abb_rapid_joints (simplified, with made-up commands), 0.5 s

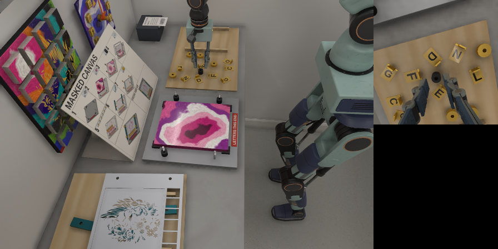R joints 15 43 -2 97 2 40 -106, 530 -143 66, 0 0 -100, 100 -2 0, 32. Torso joints 426. Base. Camera 446 759 799, 11 -61 -78, -99 -11 -6
MoveAbsJ [14.8,42.9,-1.6,96.9,2.0,40.5,-106.1], v10, fine, tool0;
g_MoveTo 32.1;
Set_torso [425.9];
Set_base [0.0,0.0,0.0];

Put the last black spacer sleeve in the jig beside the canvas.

MoveAbsJ [13.8,46.4,-3.0,96.4,3.8,37.6,-107.5], v60, fine, tool0;
Set_base [-0.1,0.0,0.0];
